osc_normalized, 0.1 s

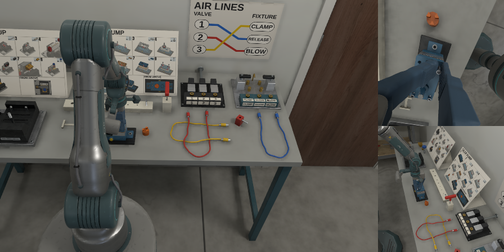R 470 136 942, -1 -1 -100, -96 -29 2, 8. Camera -329 -312 1928, 66 14 -73, 27 -96 6

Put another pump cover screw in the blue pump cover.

[0.002, 0.000, -0.004, 0.000, 0.000, 0.000, 0.48]
